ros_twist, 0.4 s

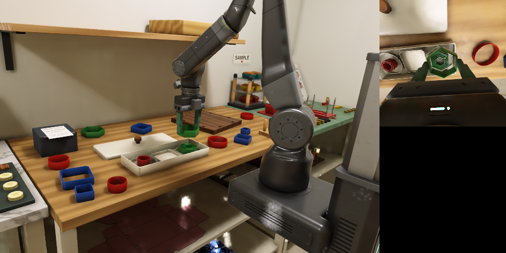R 421 75 955, 0 0 -100, -2 -100 0, 72. Base. Camera -310 741 1270, 70 -65 -30, -66 -75 6

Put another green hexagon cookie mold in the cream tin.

twist: {linear: {x: -0.043, y: 0.028, z: -0.035}, angular: {x: -0.01, y: -0.01, z: 0.03}}
gripper: {position: 0.069}
cmd_vel: {linear: {x: 0.000, y: 0.000}, angular: {z: 0.000}}
